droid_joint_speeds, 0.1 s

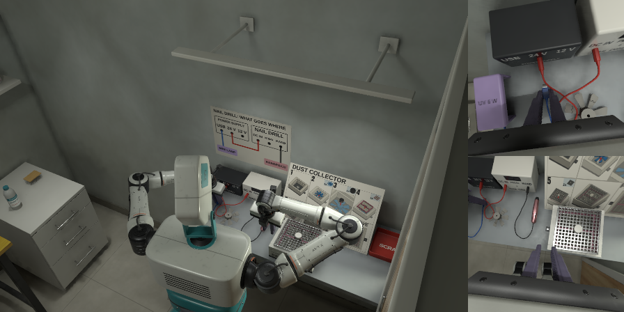R joints 110 47 -87 135 -83 89 -84, 357 -140 182, 27 6 -96, -12 -99 -9, 26. L joints 88 39 -99 89 -102 69 -134, 574 200 16, 26 -3 -97, -12 -99 0, 16. Torso joints 306. Base. Camera -658 -490 1494, 69 33 -65, 37 -93 -7

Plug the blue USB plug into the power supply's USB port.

[-0.01, 0.02, 0.00, 0.00, -0.01, -0.01, -0.02, 0.80, 0.06, 0.09, 0.07, -0.24, 0.16, 0.04, -0.37, 1.00, 0.000, 0.000, 0.000, 0.00]
